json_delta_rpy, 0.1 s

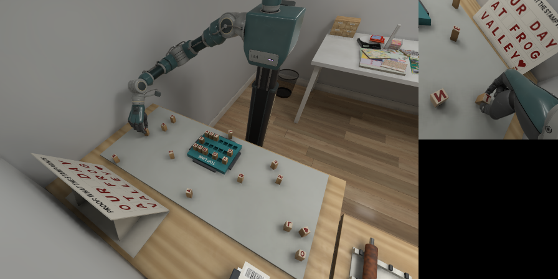R 528 -417 871, 0 1 -100, 91 42 0, 9, tips 15 28 125, 16 59 126, 6 44 74, -10 40 66, -22 39 59. Base. Camera 949 267 1572, -56 -38 -74, -52 85 -4

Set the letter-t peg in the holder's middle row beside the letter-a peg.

{"arm": {"position": {"x": -0.6, "y": 3.4, "z": 5.7}, "grip": 0.00}}
